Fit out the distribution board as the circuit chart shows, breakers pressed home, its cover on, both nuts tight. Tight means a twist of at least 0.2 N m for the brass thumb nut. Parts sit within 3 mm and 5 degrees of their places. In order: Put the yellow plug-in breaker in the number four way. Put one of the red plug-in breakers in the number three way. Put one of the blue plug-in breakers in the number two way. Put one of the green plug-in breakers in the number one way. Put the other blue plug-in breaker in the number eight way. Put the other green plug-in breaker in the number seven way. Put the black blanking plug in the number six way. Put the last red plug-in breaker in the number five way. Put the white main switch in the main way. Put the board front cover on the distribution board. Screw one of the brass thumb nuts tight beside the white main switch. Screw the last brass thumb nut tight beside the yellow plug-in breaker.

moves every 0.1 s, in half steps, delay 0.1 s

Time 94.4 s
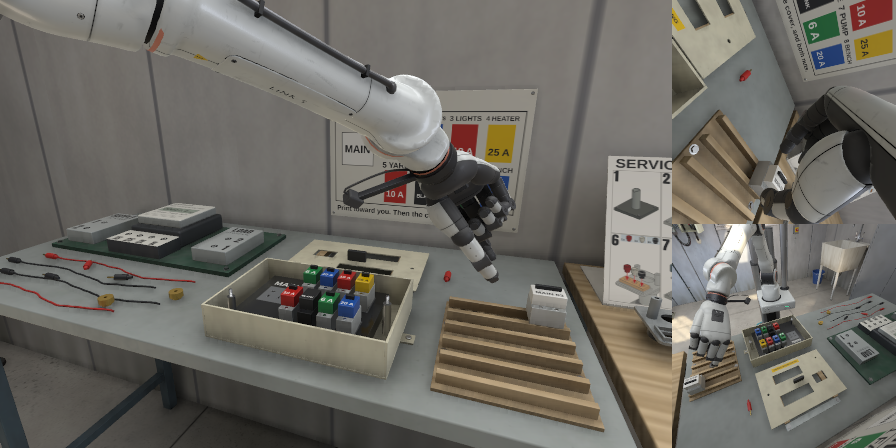C518 R561563394553583482535498594034t521528676i522605678m509562605r486557594l469555584e438481315

R597504498500500498500
R573518499
R544528502
R518520502
hold
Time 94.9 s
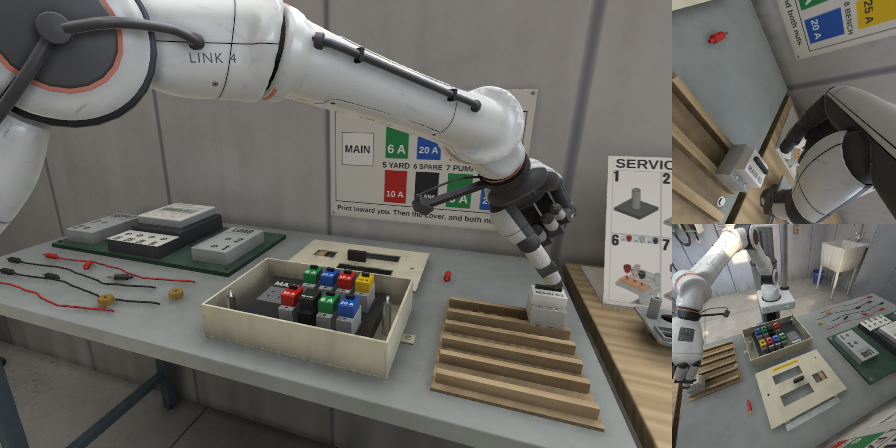C518 R584567394552583482535499594034t521528676i522605678m509562605r486557594l470555585e455492321

hold
R496500499
R498504500t500502500i500497500
R496524499t500505500i500495500
R496546499
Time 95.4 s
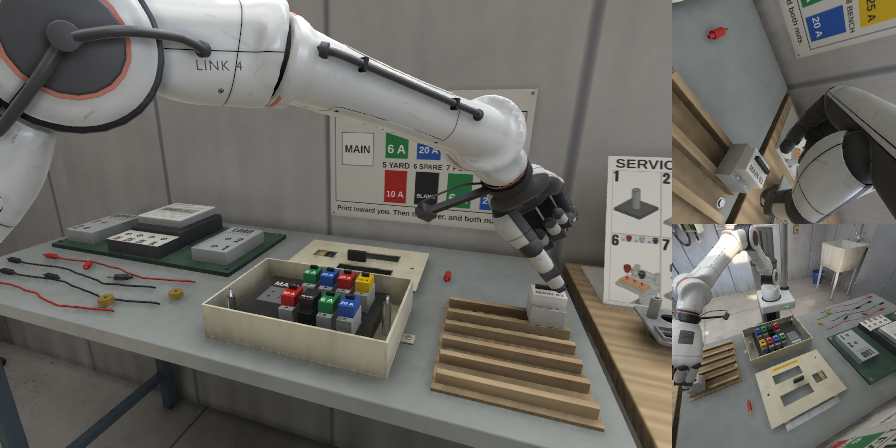C518 R585567394554583482535498594033t521529676i522605678m509562605r486557594l470555585e455493321

R496548499500498498500t500504500i499495500
R498532500t500503500i499495500
R498514498t500503500i500495500
Rt500503500i500494500
Rt500504500i500494500
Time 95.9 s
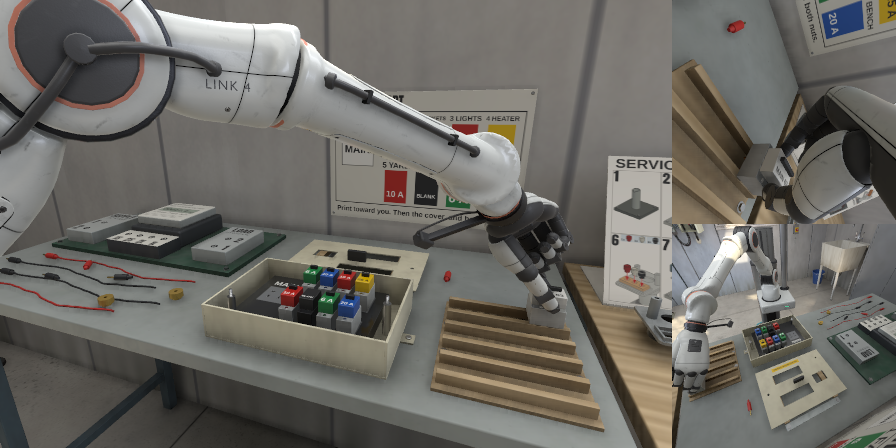C518 R584577394554582482534498594023t521535676i521597678m509562605r486557594l470555585e456494322

Rt500504500i500494500
Rt500504500i500494500
Rt500499500i500497499
Rt501507498i501491497m500500498r500500498l500500499
Rt501515496i502484495m500499495r500500496l500500496
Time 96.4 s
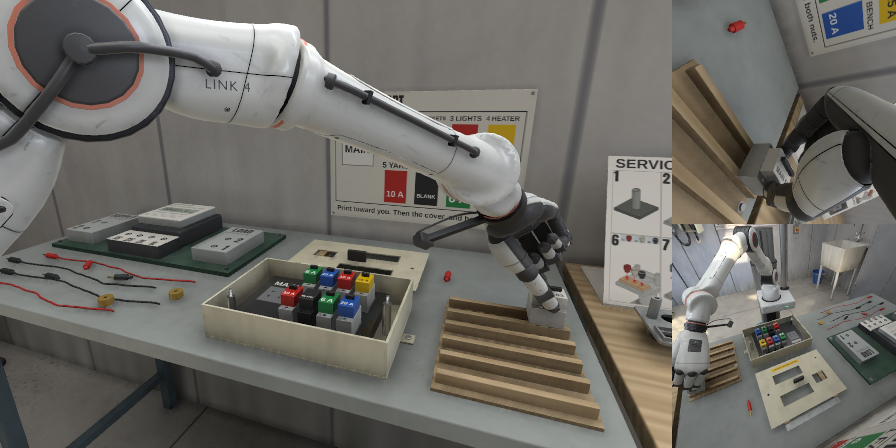C518 R584577394554582483534498594018t521537677i522592679m509562605r486557594l470555585e456494322

Rt502522494i503481494r500500496l501500496
R498494500t502517496i502484496m500500495r500500496l501501496
R498470500t501511498i501490498m500500495r500500496l501501496
R498440500t501508499i501492498r500500496
R492416499t500511498i501490497m500500496r500501496l500501497
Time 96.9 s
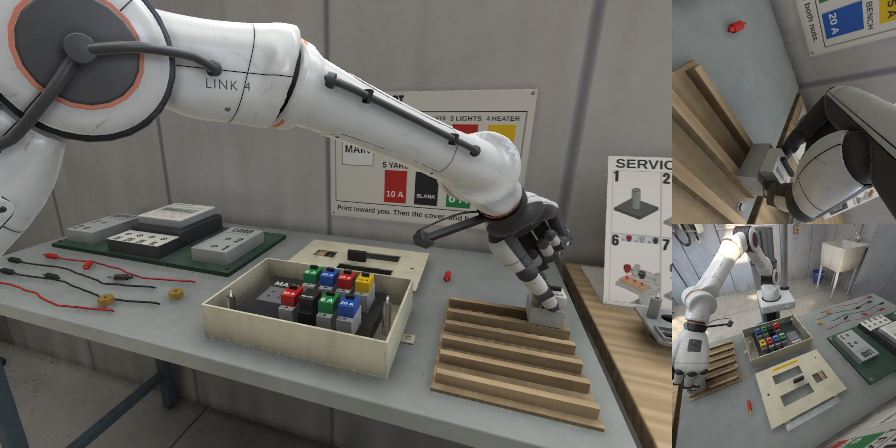C518 R584576394554582482534498594016t522538676i522590678m509562598r486557588l470556579e456494322

R482410500t501513497i502488496m500500496r500501496l500501497
R455424506t501515496i502486496m500500496r500501496l500501497
R428446511t501517496i502484496m500500496r499501496l500501497
R405470516t501519495i502482495m500501497
R395488517t501520495i502481494r499502498l500501498
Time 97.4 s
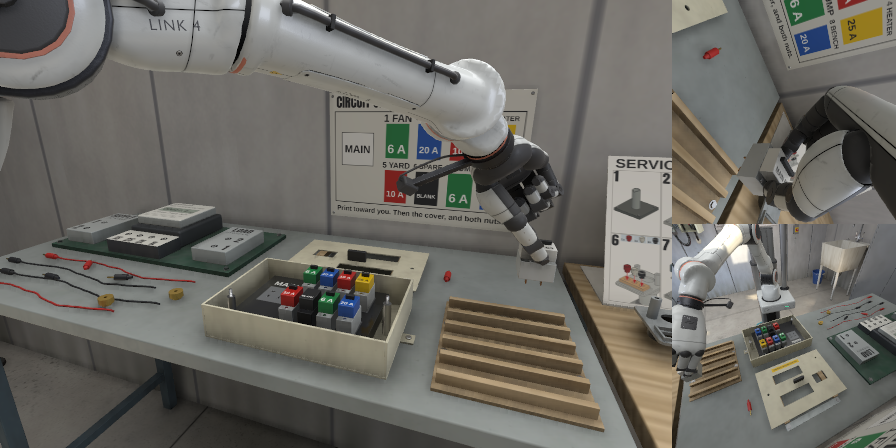C518 R575556396554582483534497594016t522539676i522590678m509561592r486558582l469558574e447486319

R391498518i503481494m500502498l500501499
R393500519r500502499
R391500518
R393500519
R393500519499500504500
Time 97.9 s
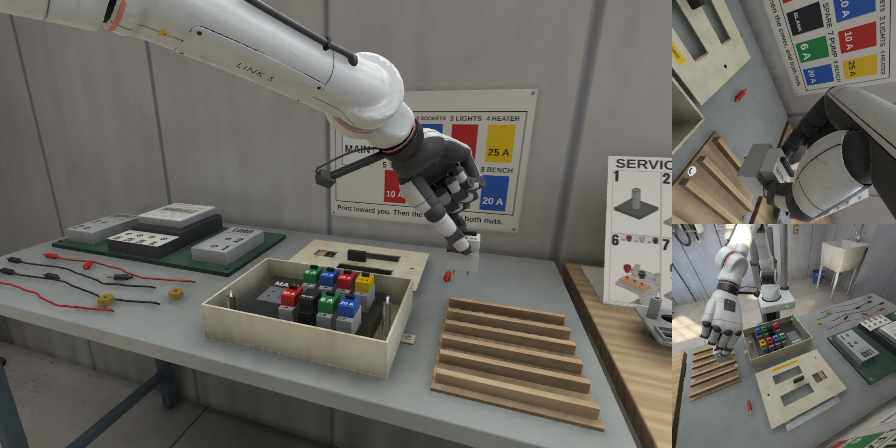C518 R547555401555582483534497594017t522539676i522590678m509564589r486560580l469559572e428476313

R391500518
R391498516
R393498517
R391500518
R391500518500498502500
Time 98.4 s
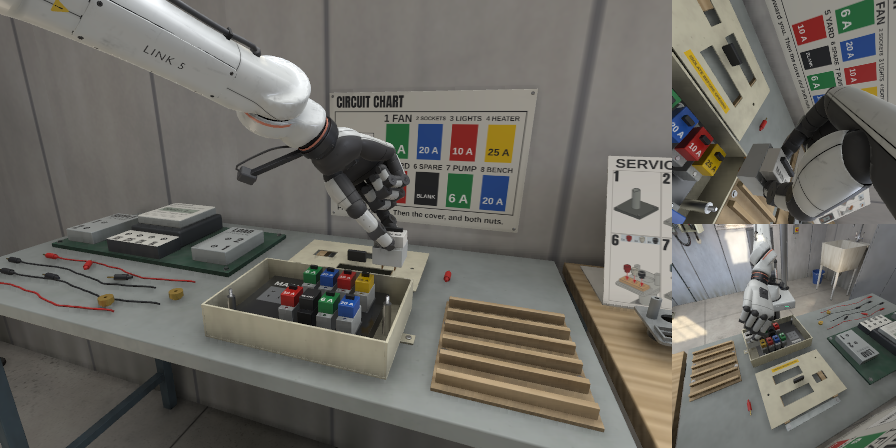C518 R517555406555582483533497594017t522539676i522590678m509564589r486560580l469559572e415472305

R391500518
R391500518
R391502518
R393502519
R399510517499500504500
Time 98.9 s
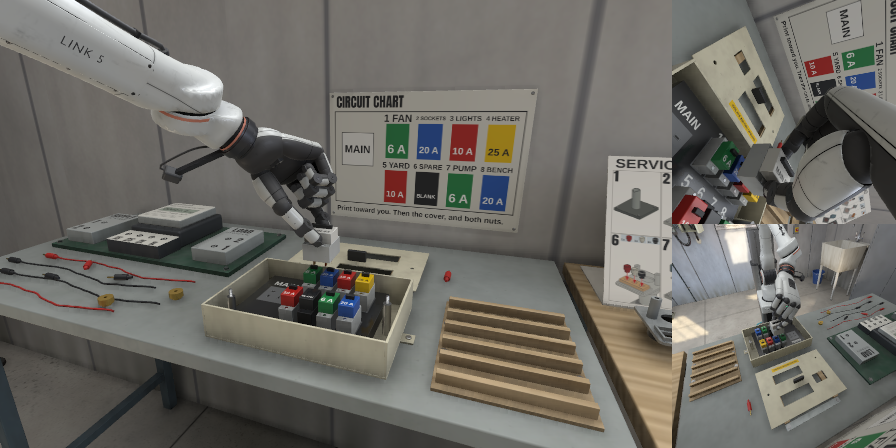C518 R488555411555582484533497594017t522539676i522590678m509564589r486560580l469559572e407471297

R409522515
R438544510
R469560506
R490564501
R498552500
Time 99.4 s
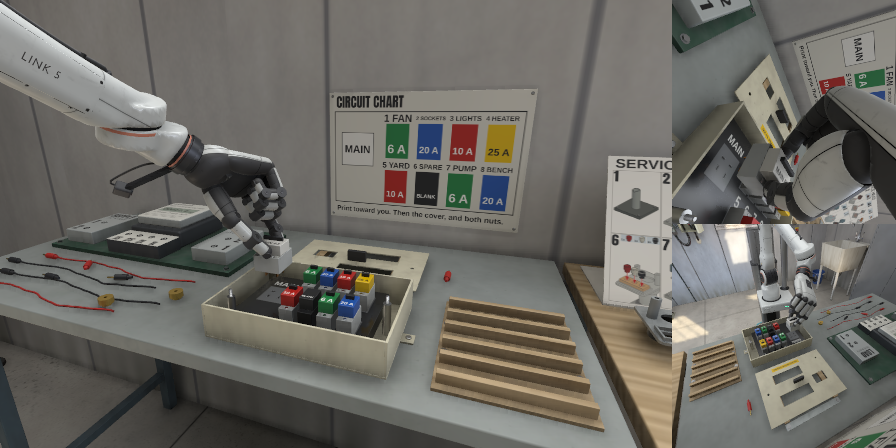C518 R468564414554582483533498594017t522539676i522590678m509564589r486560580l469559572e406471298

R500528498
R500506498
hold
hold
R498500500
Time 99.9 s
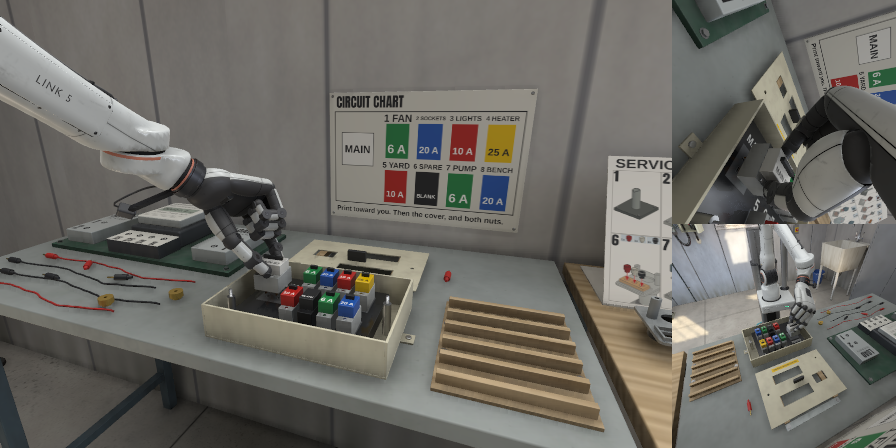C518 R468571414554583483533498594017t522539676i522590678m509564589r486560580l469559572e407471301

R498504500498502502500
R498504500
R500504500
R502502498
R504500499
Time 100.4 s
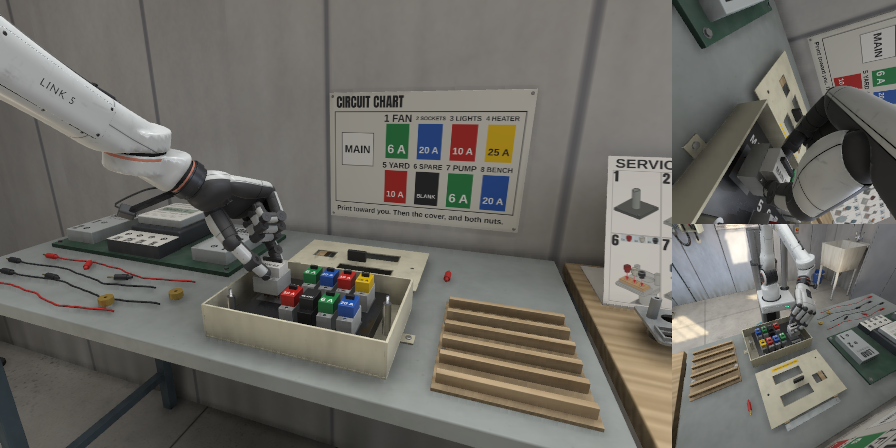C518 R468573415553583482534499594017t521539676i522590678m509564589r486560580l469559572e407471303

R504500499
R506502499
R506504499
R506504499
R502506498
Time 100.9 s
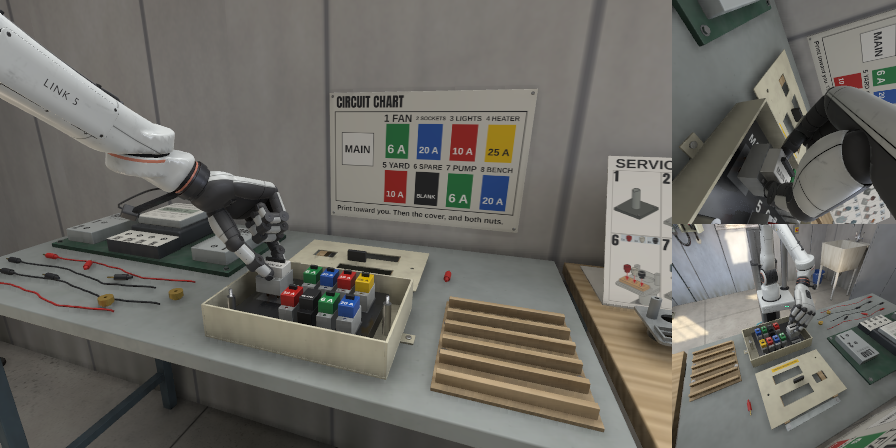C518 R469573415553583482533499594017t521539676i522590678m509564589r486560580l469559572e407471303

R498506498
R498502498500500498500
hold
hold
hold
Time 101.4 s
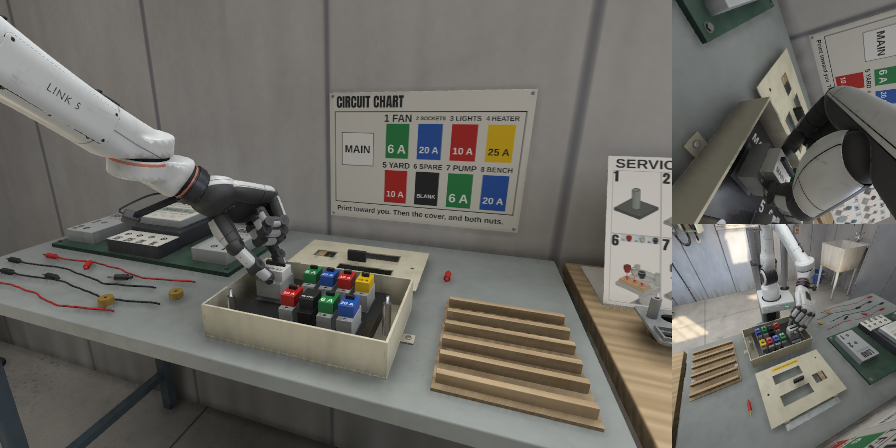C518 R469574415554582481534499594017t521539676i522590678m509564589r486560580l469559572e407471304

hold
R498504498502500500500t501518496i503483495r500501499
R498514498504500499500t501515496i502485495
R500522498t501513497i502487496
R502524498t501512497i501488497
R504532497t503511498i502490498
R506538497
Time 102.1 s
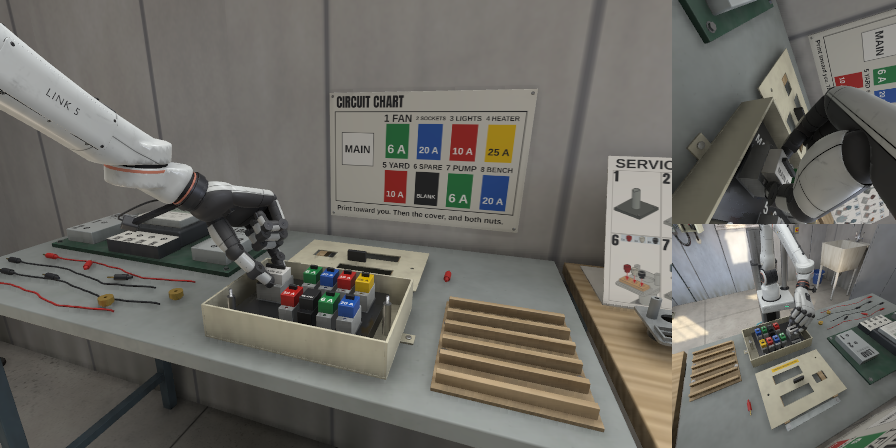C518 R469576415554582483534497594017t519538676i522590678m509564589r486561579l469559572e407471305

Rt504510498
Rt504510499
R505522495
R502510496t504510499i501491498
R502502496t504509499
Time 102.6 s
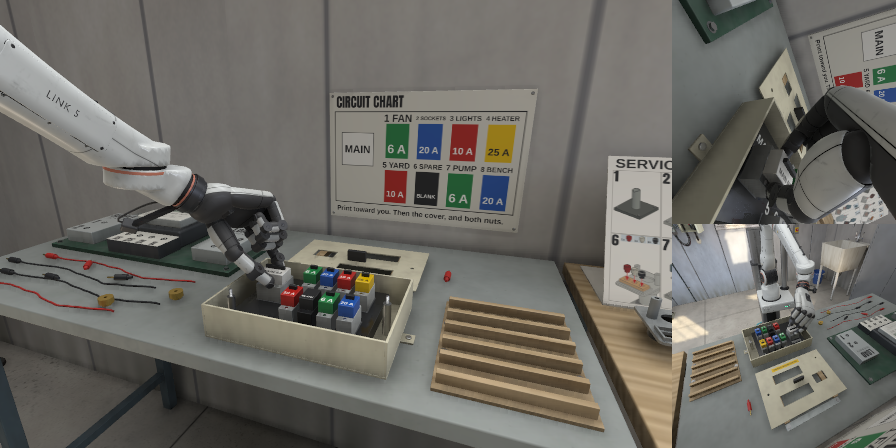C518 R469577415555582483534496594018t518538676i521590678m509564589r486561579l469559572e407472305

R502496496
R502494496
hold
hold
Rt501508498
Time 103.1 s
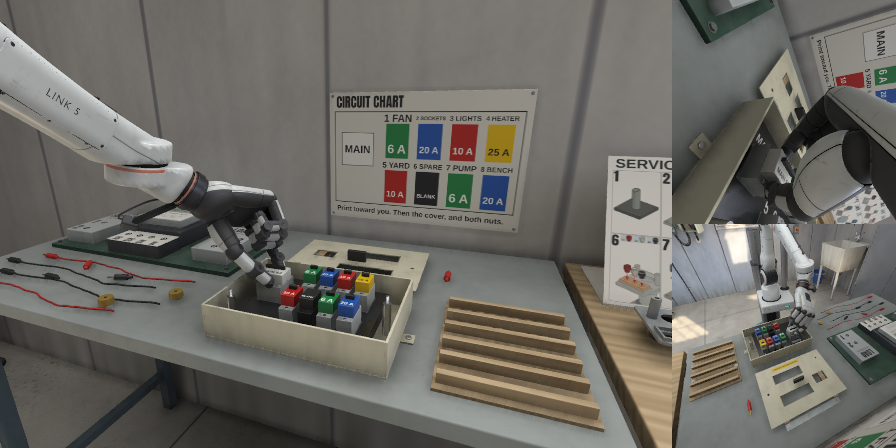C518 R469576415554582483534498594018t520538676i521591678m509564589r486561579l469559572e407472304

R500498498t501506499i501493498
R500500498t500502500i500498500
R500496498t500499500i500501500
R502476498t500499500i500501500
R506452503t500498500i500502500
R520442519502502500500t500498500i500502500
R537450539502502502500t501496500i500507500m500500503r500499502l500499502
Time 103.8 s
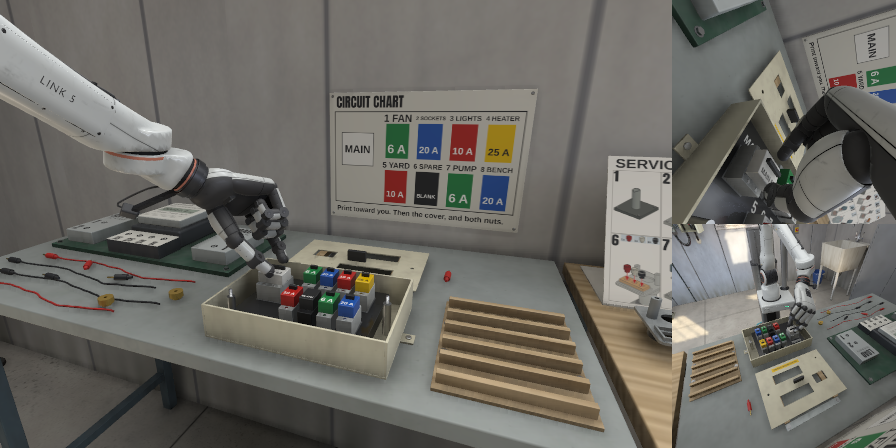C518 R470569415554582483534497594021t520536677i521593679m509564589r486561579l469559572e407471302

R553472559504502502500t501498500i500505500m500499507r500498506l501497504
R562492570504502502500t501500500m500497511r500498504l502496506
R567500575504502502500m500498511r500498508l501498507
R567498573506502501500r500500506
R567498573508502501500r499500505l501499503
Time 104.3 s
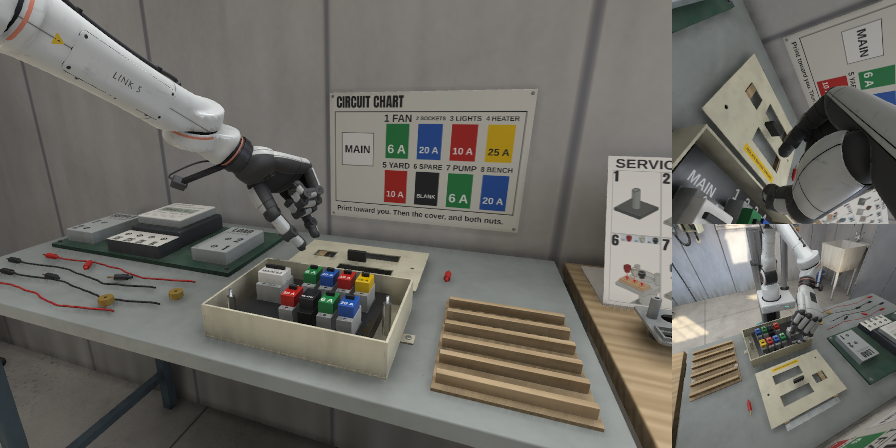C518 R485564434551584483536496593024t521534677i522599679m509561601r486558588l470556580e412474316

R565498573508502501500m499501503r500500503l501500502
R567498575r500500503l501500503
R565502573506502499500r500499502l500500502
R558518564508502499500i500499499r500499502l500500502
R548536552
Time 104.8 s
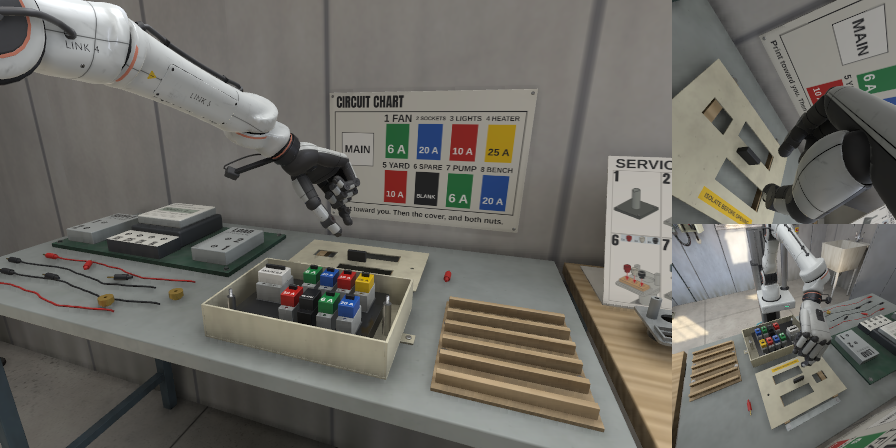C518 R502565454549586485539494592025t521534677i522599679m509562605r486558593l470555584e423485336

R528546530504500499500
R512546514
R503526504504498499500
R500508500
hold
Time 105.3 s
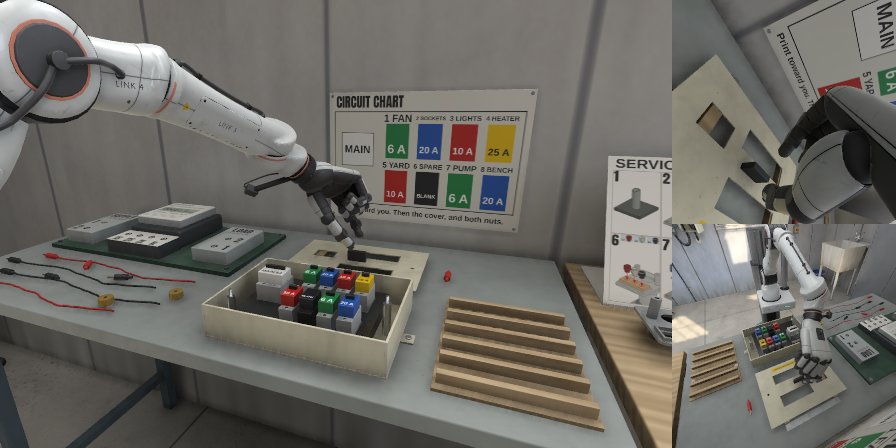C518 R508575461549586487539492592024t521534677i522598678m508562605r486557594l470555585e428492345

hold
R504522499t500503500i499499500
R506544497t500505500i499497500
R506548497t500505500
R502530498t500505500i500496500
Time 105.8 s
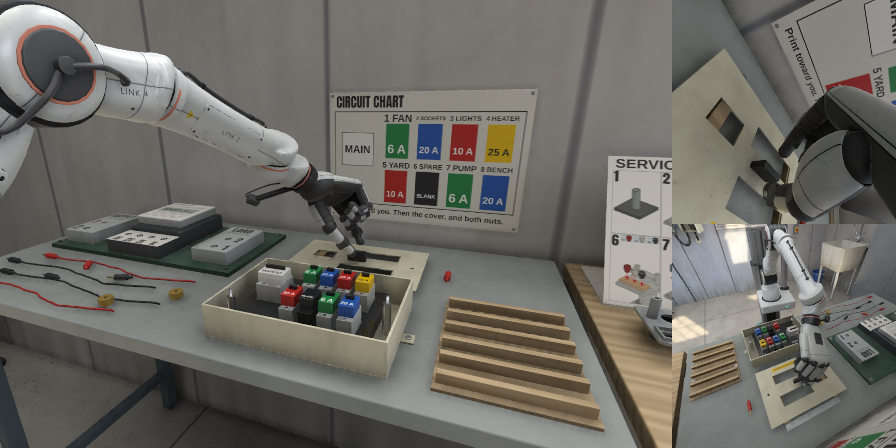C518 R509582461549586487539491592020t521538677i521597678m509562605r486557594l470555585e428493346

R500512498t500504500i500496500
Rt500504500i500496500
Rt500504500i500495500
Rt500504500i500495500
Rt500504500i500495500
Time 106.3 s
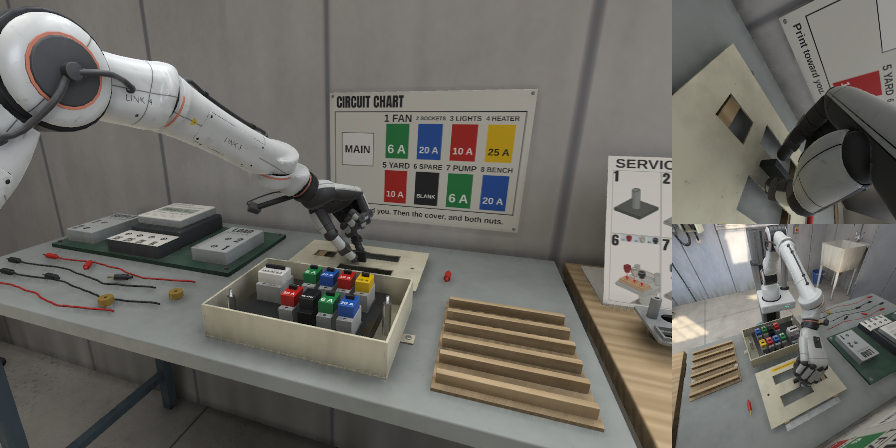C518 R509584461549586488539491592011t521545677i522591678m509562605r486557594l470555585e429494347

Rt500504500i501495500
Rt500504500i501495500
Rt500504500i501495500
Rt500504500i501495500
Rt500504500i500495500
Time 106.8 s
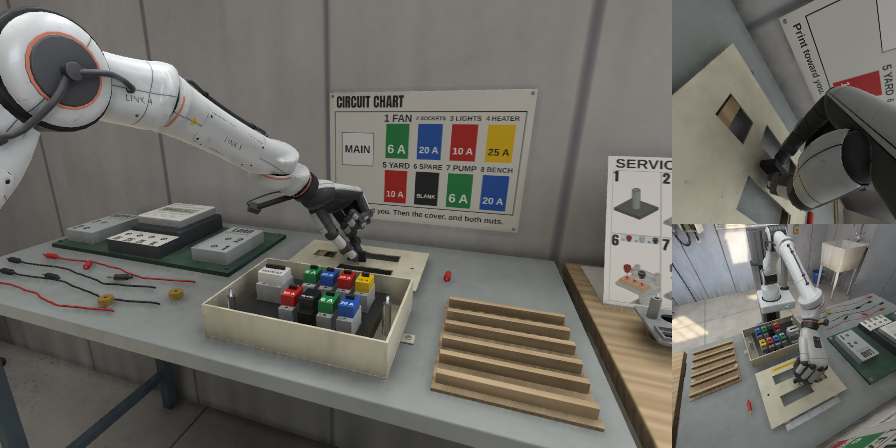C518 R509584461549586488539491592001t521551677i523584678m508562605r486557594l470555585e429494347

Rt500499500i500495500
Rt500499500
R500500498t501509497i501492497m500500499r500500499l500500499
Rt502519494i502486494m501500495r500500496l501500496
Rt502525491i503480491l501501496
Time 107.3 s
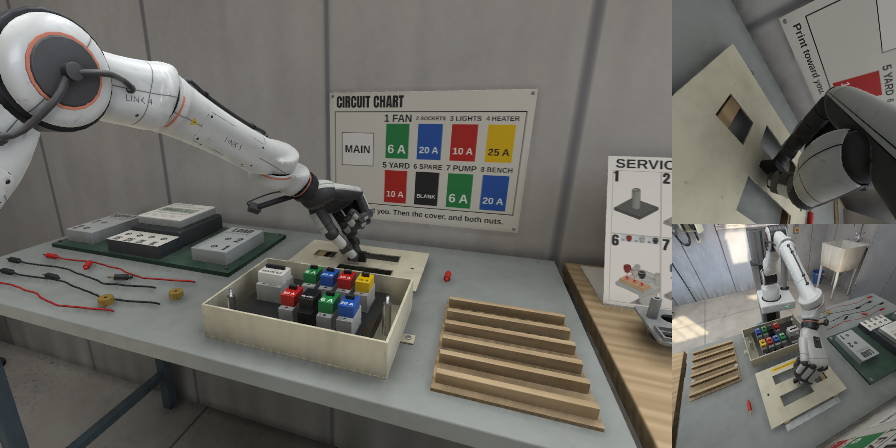C518 R509584461549586488539491592000t521552677i523579678m508562605r486557593l470555584e429494347

R500494498t502523492i503480492m500500495r500500496l501501496
R500476498m500500496r500500496l501501496
R500454498m500500496r500500496
R498436498m500500496r500501496l500501497
R497430496m500500496r500501496l500501497
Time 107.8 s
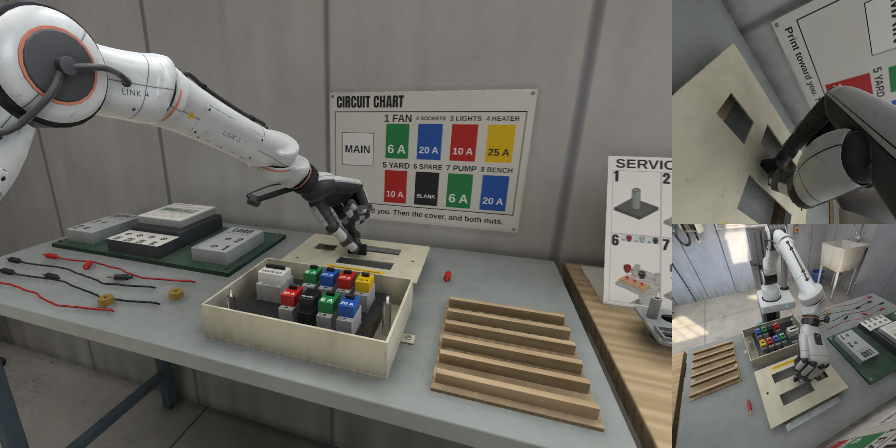C518 R509579461549586488539491592000t521554676i523579678m509562597r486557586l470557578e429493346

R494428485m500500496r499501496l500501497
R489432472m500500496r499501496l500501497
R481450445m500500496
R472472422m500501497r500502498l500501498
R466486405
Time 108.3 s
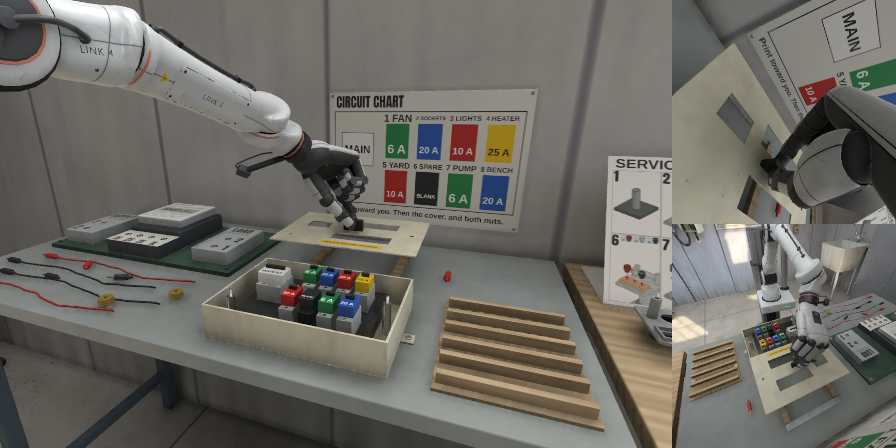C518 R506563452549586488539491592000t521554676i523579678m509563591r486559581l469558573e425486337

R464494401
R465498399m500501499r499502499
R464498401
R462500400
R462500400
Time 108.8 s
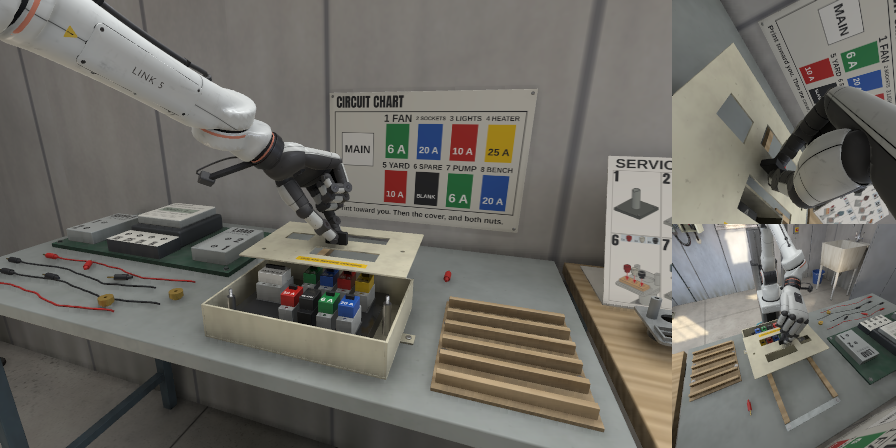C518 R496562425550586489538490592000t521554676i523579678m509565589r485561579l469559572e415474314

R464500405
R468500415
R478508437
R485514458
R492512481
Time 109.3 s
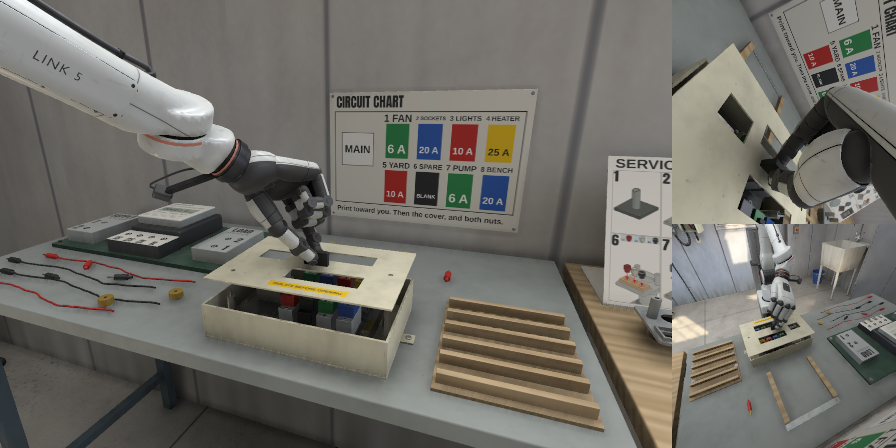C518 R488563404549586489538490592000t521554676i523579678m509565589r485561579l469559572e405471293

hold
hold
hold
R498506498
R499514496500500502500
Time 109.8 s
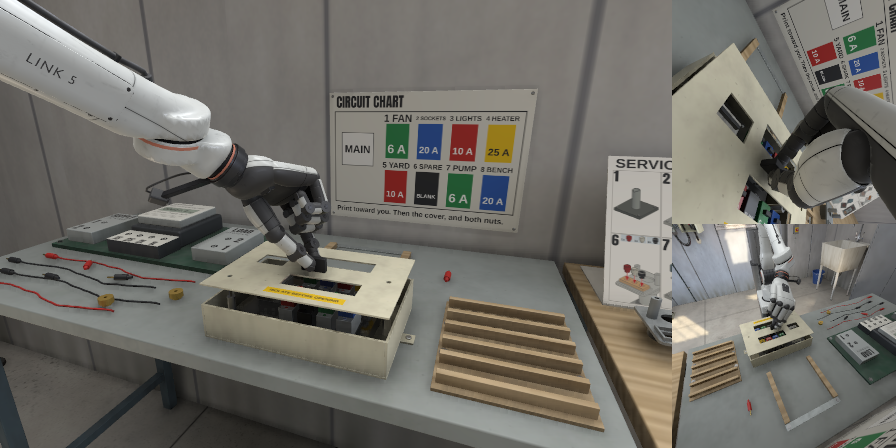C518 R487564402549586488539491592000t521554676i523579678m509565589r485561579l469559572e404471292

R499514496
R500510498
R500508500
R500508498
R498506498
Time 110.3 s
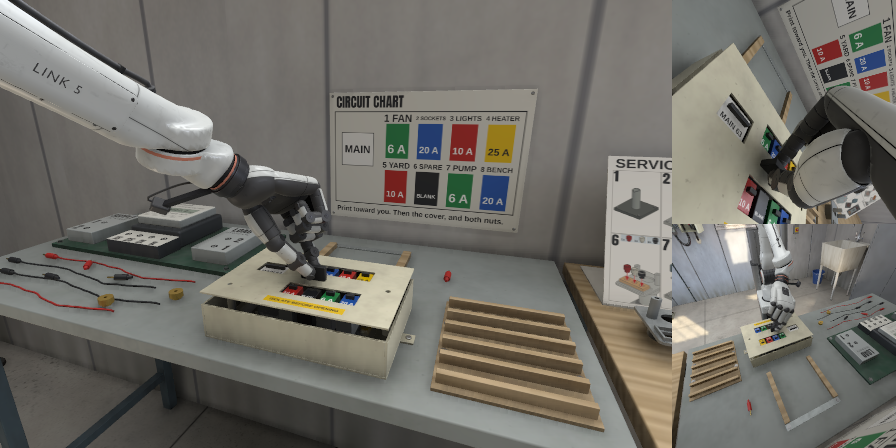C518 R487568402548587488539492592000t521554676i523579678m509565589r485561579l469559572e405471293

R498504498
R498506500
R500510500
R500510498
R500510498
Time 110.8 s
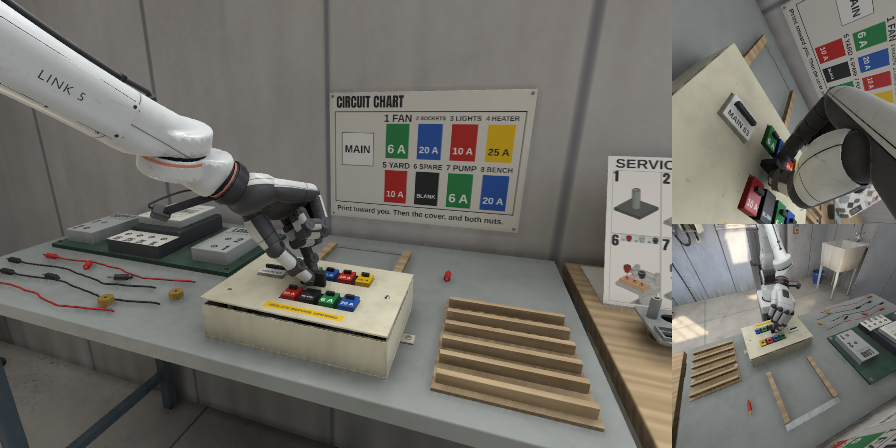C518 R487571402548587488539492592000t521554676i523579678m509565589r485561579l469559572e405471294

R500508498
R500504498
R498500498
hold
hold
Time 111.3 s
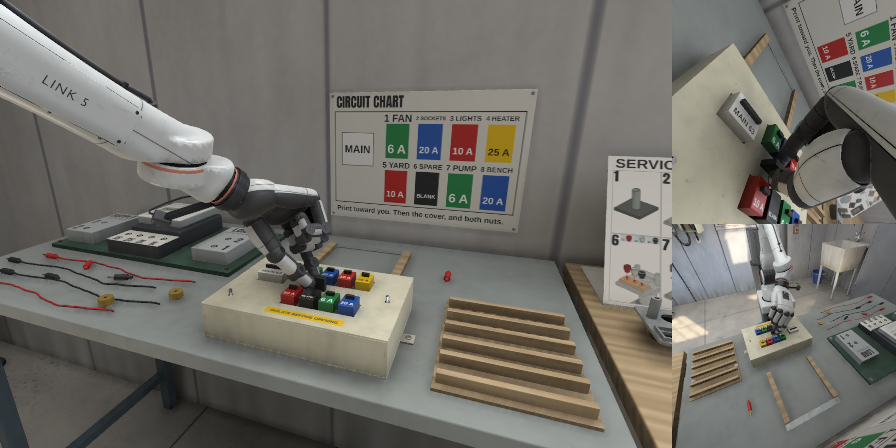C518 R487573402548587488539491592000t521554676i523579678m509565589r485561579l469559572e406471295

hold
R500500498t501511497i502490497
Rt500499500i500499500
Ri500501500
Rt500498500i500501500
Rt501498500i500502499
Rt500497500
R500500498t500496500
hold
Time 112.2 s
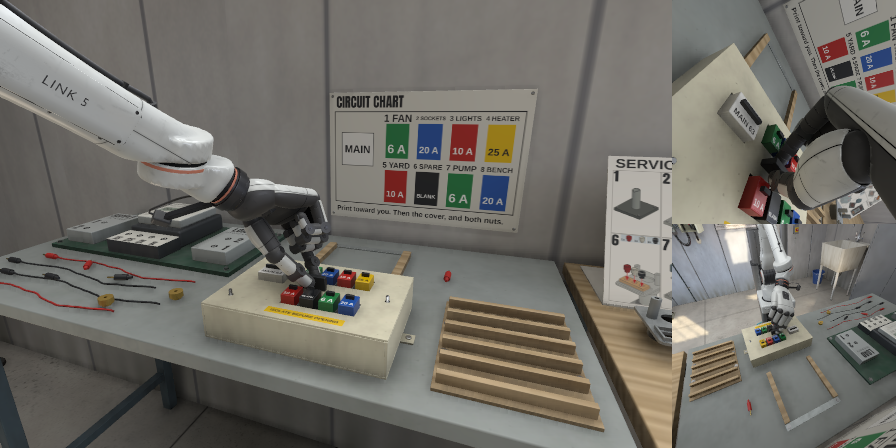C518 R487573402548587488539491592000t521553676i523583678m509565589r485561579l469559572e406471295

R500486498t500495501
R500460498t501495501
R500440498r501500500l499500500
R500438498t500501500m500499502r501499502l500499502
R500456498t500501500i499501500m500501505r500500505l500499502
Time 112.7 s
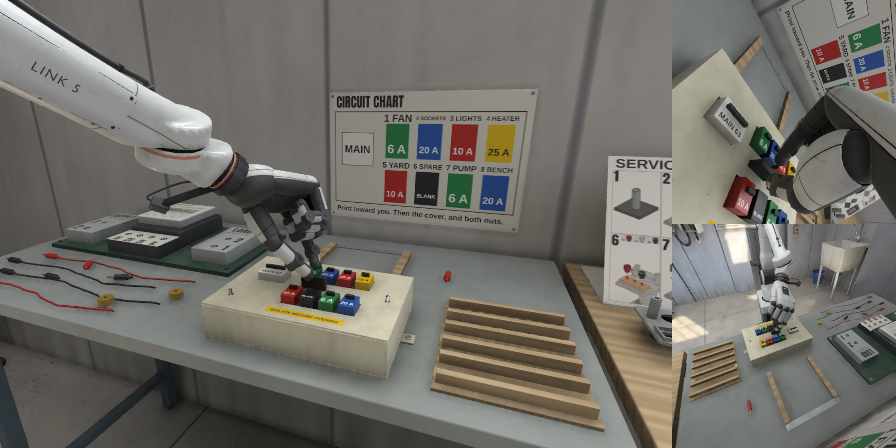C518 R487566402548587488539491592004t521548676i523583677m509565589r486561579l468559572e404471292

R500478498m500499507r500498505l501498507
Ri500501501m499498511r500495506l501499504
R500500500r500496506l502498507
Rm499501505r500498505l501499506
Rt500498501i499503501m500502502l501499504
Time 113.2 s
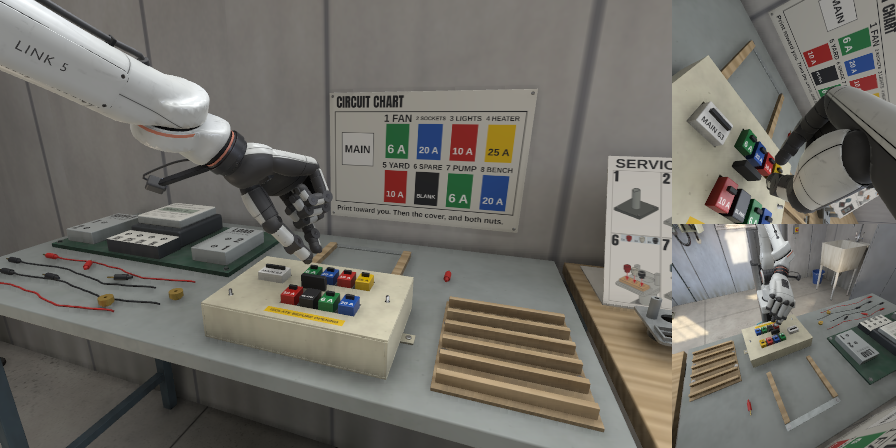C518 R487560402548587488539491592003t521549676i523584678m509562601r486556588l469556579e403471290

Rt499485503i500519503m499501516
Rt499463504i500539503m498510545r500500501l500500501
Rt500447500i505547500m498549568r500501502l500500501
Rt501453496i508537497m498579555
Rt501472495i509525495m502564525r500501502l501500501
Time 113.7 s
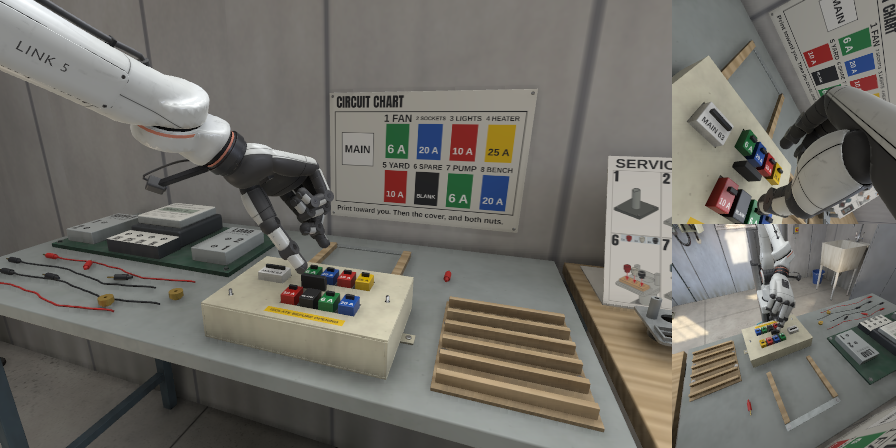C518 R487560402548587488539491592066t520512680i523623682m506577653r486556592l469556584e404471290

Ri507513497m503538503
Rm503515499
hold
Rm500502500
R490498501500498502500t500509501i500495500m500494500
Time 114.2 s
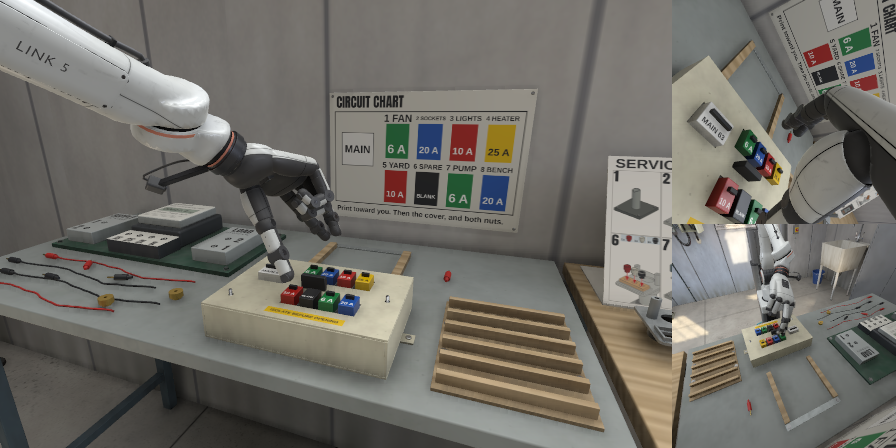C518 R487560402548587488539491592136t521485675i534647678m509649678r486557593l470556585e404471290

R469498508501494508500t500514501i500490500m500488500
R443500517500490512500t500514501i500491500m500488500
R422500524500486518500t500512500i500495498m500488500
R410500527499484520500t500512500i500493499m500488500
R406500528501482522500t500512500i500490500m500488500
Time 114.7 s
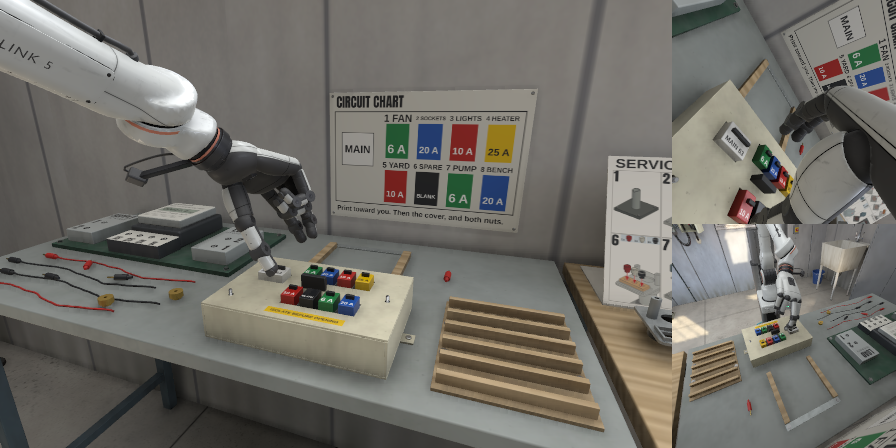C518 R475560406542590491533495594112t521501677i533635678m509635678r486557593l470556585e403471288

R406500528501482524500t500512500i500488500m500488500
R410500527501482524500t500511500i500489500m500488500
R408502527501482524500t500509500i500489500m500488500
R406502528501482524500t500509500i500489500m500488500
R408502529501484524500t500509500i500488500m500488500
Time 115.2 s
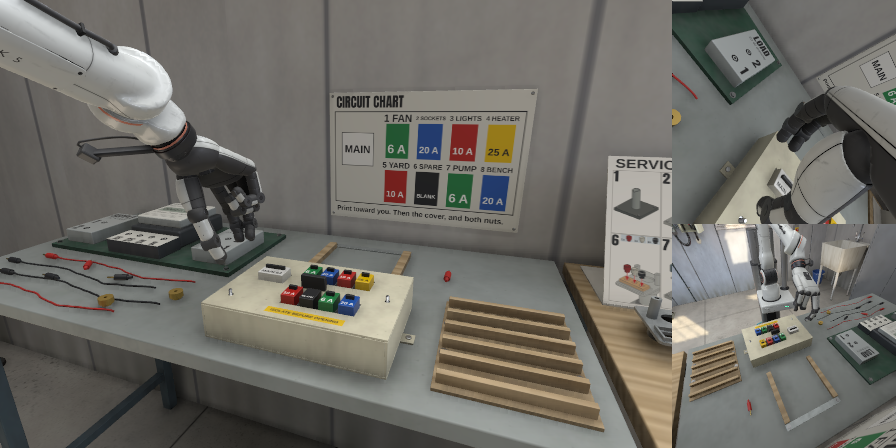C518 R448561414524597497517499599075t521520677i533617678m509615678r486557593l470556585e403471287

R408504529501482524500t500509500i500488500m500489500
R414510527501482522500t500508500i500494500m500495500
R420524526501484522500t500502500i500494500m500497500
R437544520502488518500t500503500
R460562511502494512500t500503499i500497499m500497499l500500499
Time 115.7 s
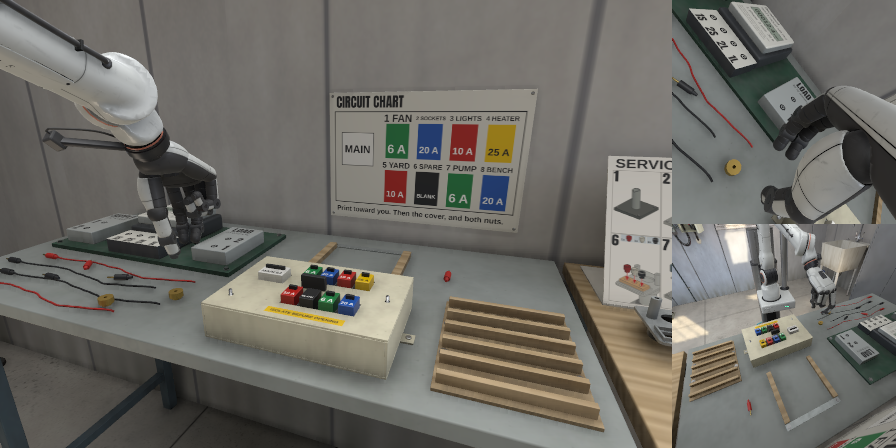C518 R423564422506600499501501600049t521531677i533603678m509601678r486557593l470556585e404471292

R479570503t500501500i500499500m500499500l500500499
R494560501501498504500t500501500l500499500
R500544498l500500501
R502522496
hold
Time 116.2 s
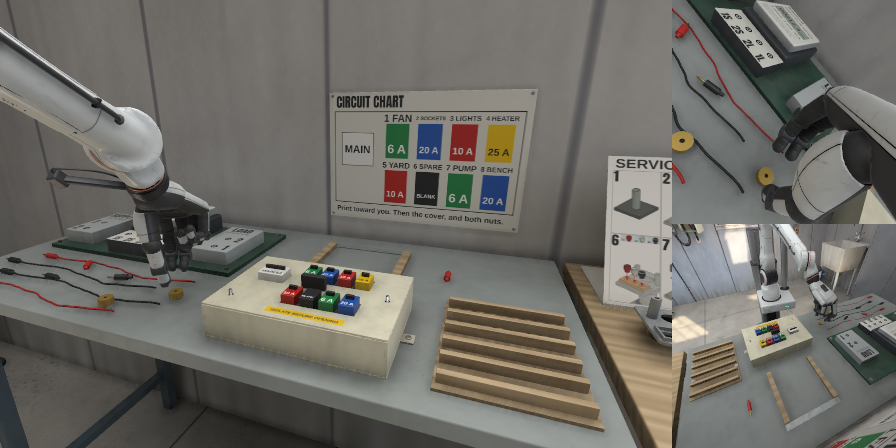C518 R417580424500600499497501600045t521533677i533600678m509600678r486557593l470555585e406471299

hold
hold
R502520502t500505500i500494500m500495500
R503542504
R502546500t500505500i500494500m500495500
